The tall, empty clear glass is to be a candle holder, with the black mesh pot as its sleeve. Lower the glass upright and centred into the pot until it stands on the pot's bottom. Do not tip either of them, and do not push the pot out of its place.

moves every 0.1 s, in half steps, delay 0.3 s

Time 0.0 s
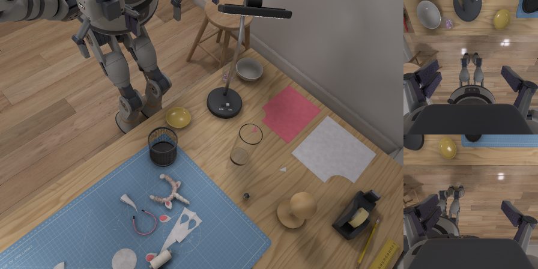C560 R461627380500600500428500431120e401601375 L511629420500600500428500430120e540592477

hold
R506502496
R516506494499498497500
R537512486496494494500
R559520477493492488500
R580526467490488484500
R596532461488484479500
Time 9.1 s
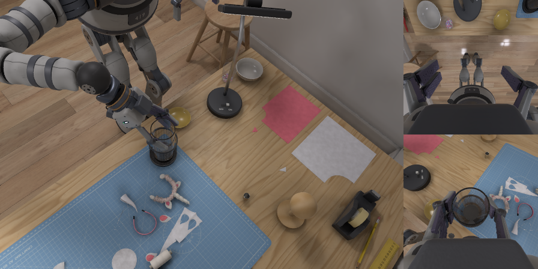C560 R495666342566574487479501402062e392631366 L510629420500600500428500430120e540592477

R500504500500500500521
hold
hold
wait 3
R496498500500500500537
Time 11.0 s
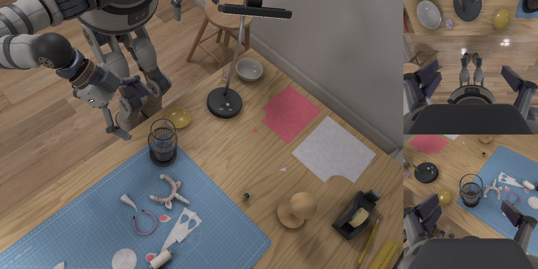C560 R477651346566574486479500402120e379632372 L510629420500600500428500430120e540592477

R500500500
hold
hold
hold
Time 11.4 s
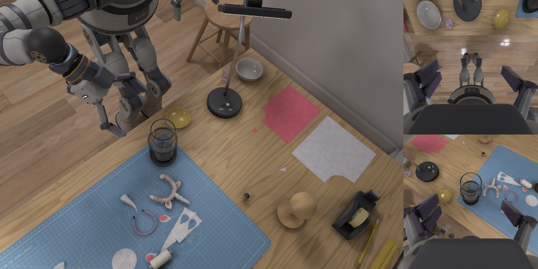C560 R475649346565574486479500402120e378632373 L510629420500600500428500430120e540592477

hold
hold
hold
hold
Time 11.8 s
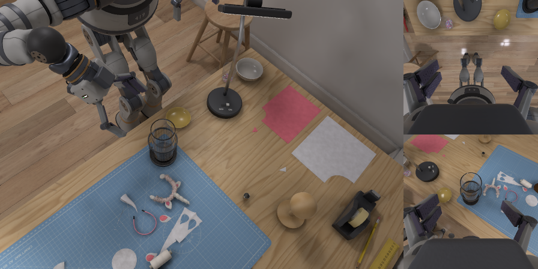C560 R475649346565574486479500402120e378632373 L510629420500600500428500430120e540592477

hold
hold
hold
hold
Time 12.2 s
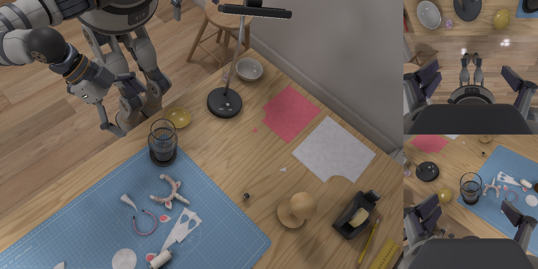C560 R475649346565574486479500402120e378632373 L510629420500600500428500430120e540592477

done
